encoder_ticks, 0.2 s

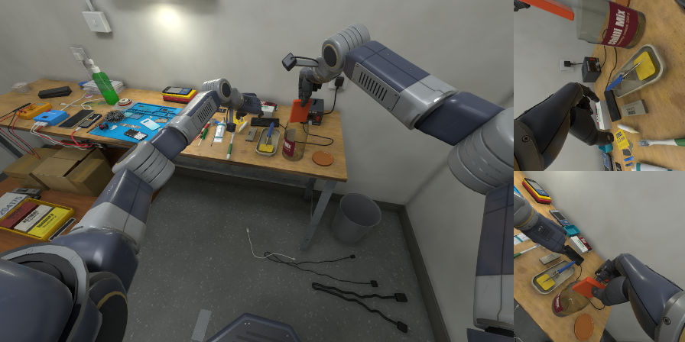R joints 6 104 -89 45 80 -57 25, 721 8 244, 16 5 -99, 94 31 17, 0, tips 16 37 124, 17 59 125, 7 45 63, -10 43 56, -22 42 51. L joints 19 79 -59 33 75 -47 -77, 803 205 115, 59 27 -76, -41 91 1, 48, tips 15 -3 125, 15 -90 125, 6 -44 74, -10 -40 66, -22 -39 60. Torso joints 445. Camera 114 18 547, 67 15 -73, 22 -98 0
2112,3231,1039,2555,2962,1396,2338,0,16,37,124,17,59,125,7,45,63,-10,43,56,-22,42,51,2264,2949,1379,2423,2906,1513,1169,48,15,-3,125,15,-90,125,6,-44,74,-10,-40,66,-22,-39,60,445

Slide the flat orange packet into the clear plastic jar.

2116,3233,1026,2569,2952,1406,2362,0,18,53,118,18,43,119,7,45,63,-11,43,56,-21,41,51,2263,2947,1379,2423,2906,1515,1169,47,15,-5,125,15,-88,125,6,-44,74,-10,-40,66,-21,-39,60,445
